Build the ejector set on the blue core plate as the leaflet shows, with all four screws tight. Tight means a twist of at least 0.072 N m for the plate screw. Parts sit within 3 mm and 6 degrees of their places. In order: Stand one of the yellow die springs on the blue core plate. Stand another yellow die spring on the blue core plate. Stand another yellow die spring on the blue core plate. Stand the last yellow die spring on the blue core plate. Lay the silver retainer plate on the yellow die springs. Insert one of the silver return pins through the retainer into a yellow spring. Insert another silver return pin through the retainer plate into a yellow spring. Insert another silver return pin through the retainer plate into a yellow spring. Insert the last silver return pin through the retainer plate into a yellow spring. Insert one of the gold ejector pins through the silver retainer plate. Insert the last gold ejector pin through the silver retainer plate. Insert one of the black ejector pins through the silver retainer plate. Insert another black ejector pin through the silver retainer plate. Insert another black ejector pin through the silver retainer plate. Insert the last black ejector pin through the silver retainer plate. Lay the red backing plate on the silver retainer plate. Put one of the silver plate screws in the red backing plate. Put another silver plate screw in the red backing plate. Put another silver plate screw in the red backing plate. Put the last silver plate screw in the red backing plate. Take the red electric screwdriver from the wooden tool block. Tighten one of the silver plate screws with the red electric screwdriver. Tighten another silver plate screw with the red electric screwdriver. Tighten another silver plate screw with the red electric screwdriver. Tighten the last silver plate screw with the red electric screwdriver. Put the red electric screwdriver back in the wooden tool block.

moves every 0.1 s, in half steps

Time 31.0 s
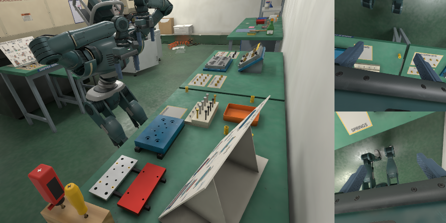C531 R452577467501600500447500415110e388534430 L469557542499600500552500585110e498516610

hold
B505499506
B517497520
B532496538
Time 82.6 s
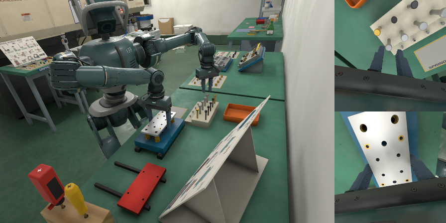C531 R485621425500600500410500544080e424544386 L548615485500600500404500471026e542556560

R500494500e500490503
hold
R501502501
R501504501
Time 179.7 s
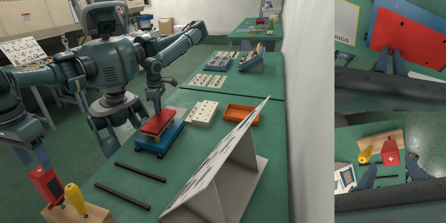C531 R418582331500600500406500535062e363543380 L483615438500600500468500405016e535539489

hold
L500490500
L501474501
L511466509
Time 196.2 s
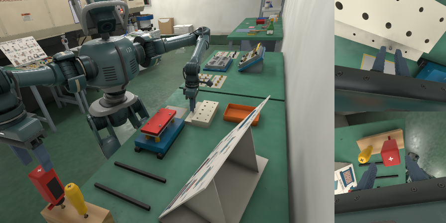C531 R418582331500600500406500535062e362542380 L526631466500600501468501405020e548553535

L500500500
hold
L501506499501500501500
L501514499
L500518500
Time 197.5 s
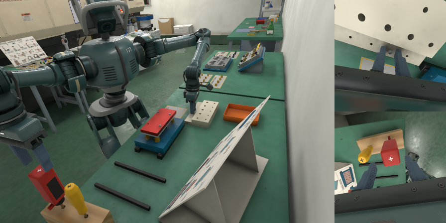C531 R418582331500600500406500535062e362542380 L526636466499600501468501405020e549555533

hold
hold
hold
hold
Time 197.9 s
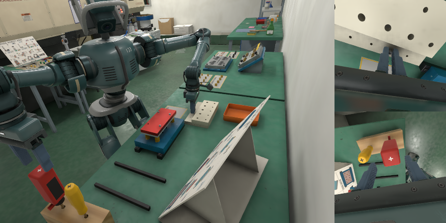C531 R418582331500600500406500535062e362542380 L526636466499600501468501405008e549555533

L500496500
L500480500e498484507
L500460500
L499434499
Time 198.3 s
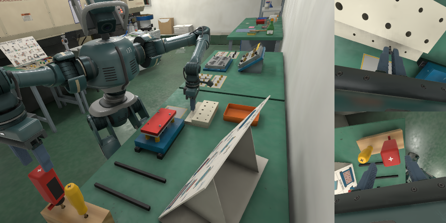C531 R418583331500600500406500535062e362543380 L526629466499600501468501405008e548552534

L495412494500500500500
L479408481
L463420466
L445442450e491454435
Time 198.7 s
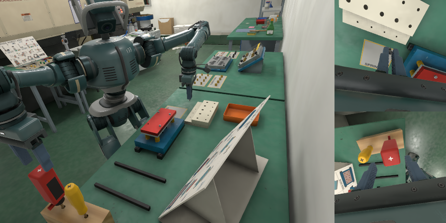C531 R418582331500600500406500535062e362543380 L521610460500600501468501405008e547545532

L433462439
L429478432
L426488429500500500500
L425490431
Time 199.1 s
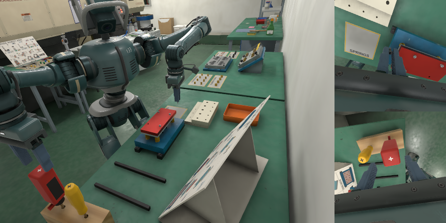C531 R418582331500600500406500535062e362543380 L504606445500600501468501405008e543537511

L425488431
L425490431e457480409
L428490431
L428490431
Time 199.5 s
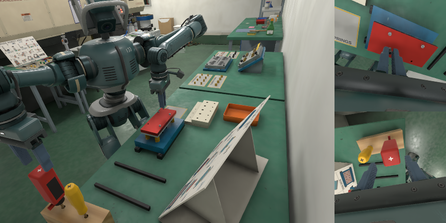C531 R418582331500600500406500535062e362542380 L488603430500600501468501405008e534533491

L428492431
L434496438
L447504451499498499500
L467516470
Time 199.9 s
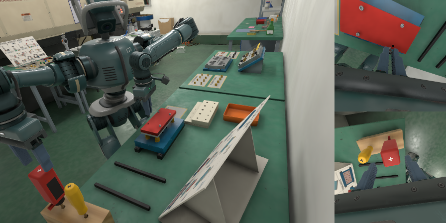C531 R418582331500600500406500535062e362542380 L474603417501600501469501405008e522534475

L486526485
L497528494
L500526500
L501516501
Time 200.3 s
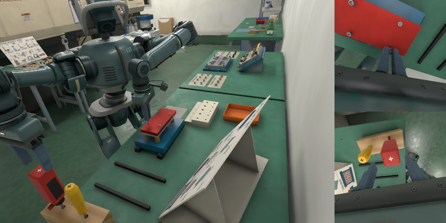C531 R418582331500600500406500535062e362542380 L473609416501600501469501405008e521537472

hold
hold
hold
L499504501
L496508501
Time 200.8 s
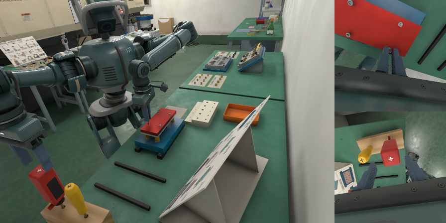C531 R418582331500600500406500535062e362542380 L473610416500600501469501405008e521537472

L497510500
L499508501
L499510501
L500514500
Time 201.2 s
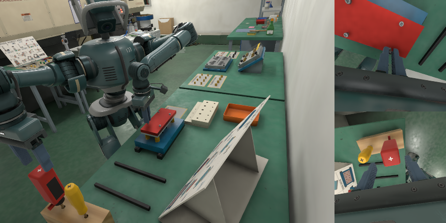C531 R418582331500600500406500535062e362542380 L473612416501600501469501405008e521538472

L500516500
L500516500
L500510500
hold
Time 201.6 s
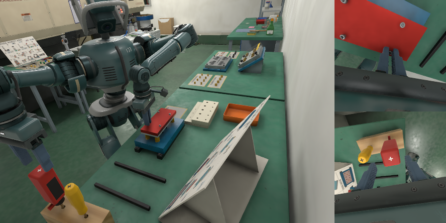C531 R418582331500600500406500535062e362543380 L473615416501600501469501405008e521539471

hold
R499514499 L500500500500500500508
R497530497501502499500
R496546496503504500500
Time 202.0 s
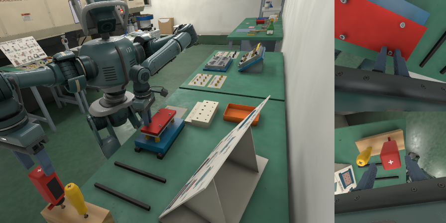C531 R417587331500600500407500536062e362544380 L473615416501600501469501405016e521539471

R494556497
R497558497
R499552499 L500496500
R499540499 L500480500
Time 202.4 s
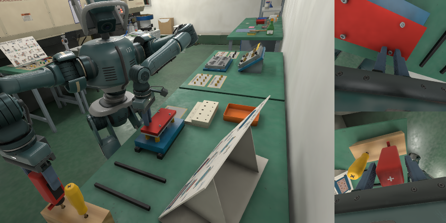C531 R417599331500600501407499537062e360548379 L473614416500600501469501405016e521539471

R500528500500502500469 L507462502
R500514500 L532460503
L561466507
L585476509
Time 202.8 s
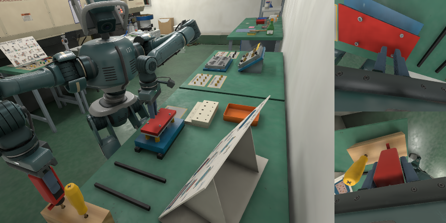C531 R416602331500600501407499537042e360550379 L482606417500600501469501405016e525536476

L600486511
L606490511
L606490511500500500500
L606490511
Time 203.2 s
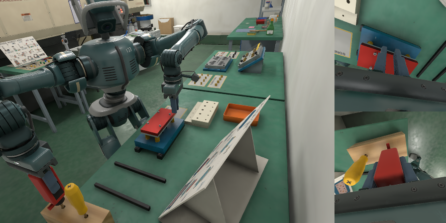C531 R416602331500600501407499537042e360550379 L506603420500600501469501405016e534538488

R501496501 L607490513
R501480501 L607490510
R500458500 L606490511499500499500
R500428500 L606490511
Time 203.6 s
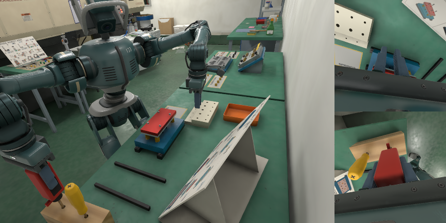C531 R416596331500600501407499537042e360548379 L530601423500600500469500405016e540540497

R501406504 L603490511e509502522
R505398512500498500500e517458506 L593494509500500500500
R513404523 L579502509
R529424546 L552516506
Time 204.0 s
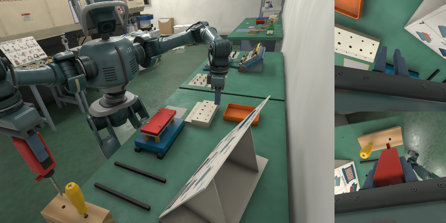C531 R419575334500600501407500537042e363541380 L549601425500600500469500405016e542542500

R544448565499500501500 L524526502
R551468578 L506518500
R553478584 L500506500
R553484584e514480503
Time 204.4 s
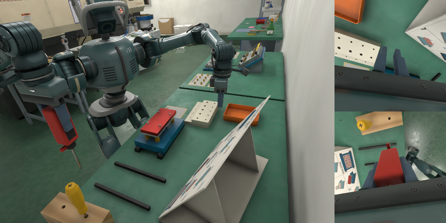C531 R430568352500600500407500537042e365537381 L551604425500600500469500405016e542544500

R556484584e523474504
R558484586e525476504
R558484586500500500500e532476503
R556484584e539474504
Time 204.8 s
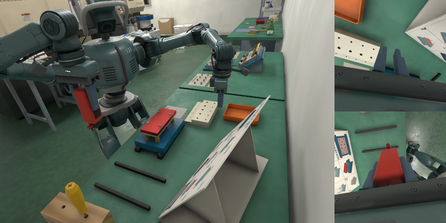C531 R443565371500600500407500537042e371531382 L551604425500600500469500405016e542544500

R556484584e544472506
R556484584e546470509
R556482584e552468512
R556482584500500500500e555468515
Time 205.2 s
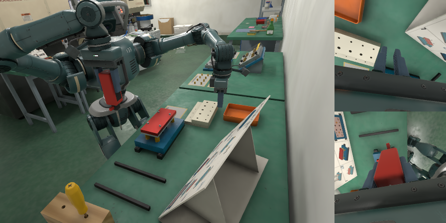C531 R455561390500600500407500537042e381525384 L551604425500600500469500405016e542544500

R556484584e559468519
R556484584e561468522
R555486583500500500500e563472526
R549504577e557480523
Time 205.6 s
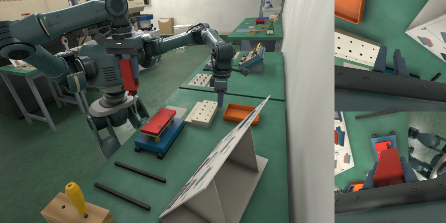C531 R468559408500600499407500537042e395518389 L551604425500600500469500405016e542544500

R544526565e550490516
R528540542e532502505
R513548520e516512496
R504538504e506512492
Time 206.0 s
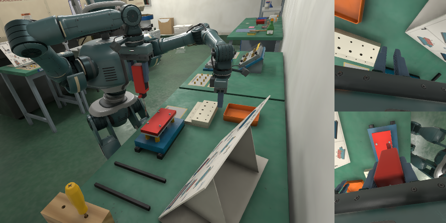C531 R473568417500600500407500537042e403518391 L551604425500600500469500405016e542544500

R500522500e502508493
R500510500e500504497
hold
hold
hold
